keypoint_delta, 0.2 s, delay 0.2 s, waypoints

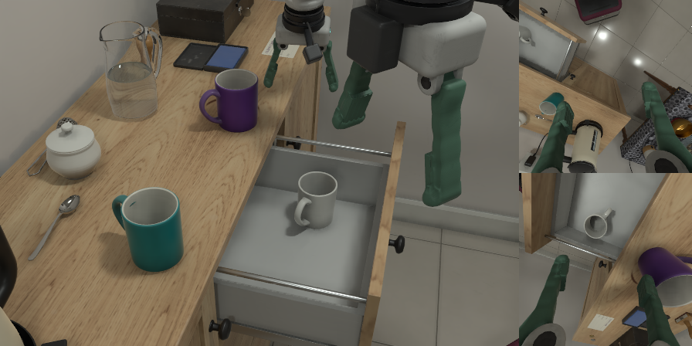R 72 516 899, 2 99 14, -99 0 14, 100. L 105 274 370, 0 100 0, 49 0 -87, 100. Camera 1421, 0 63 78, 100 0 0

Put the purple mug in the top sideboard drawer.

R414468531490502446505501503 L498501500
